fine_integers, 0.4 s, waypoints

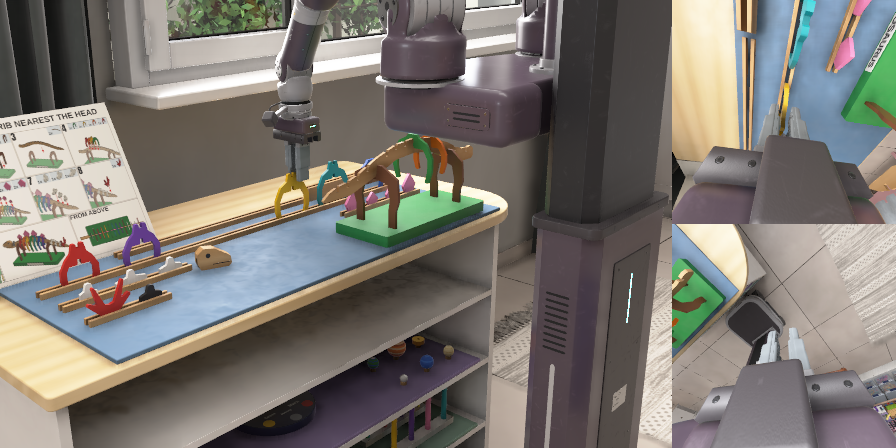R 145 -441 1008, 0 0 -100, -47 -88 0, 16. L 534 -3 837, -1 0 -100, -100 1 1, 16. Base. Camera -695 1147 1280, 66 -68 -31, -72 -69 -2
14534,-44053,100808,-30478,7583,52,1648,53351,-316,83688,22101,-22244,-52,1620,0,0,0

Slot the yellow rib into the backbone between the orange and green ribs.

14519,-44062,100803,-30478,7588,49,1648,53335,-354,82875,22118,-22247,-4,1620,15,-7,4
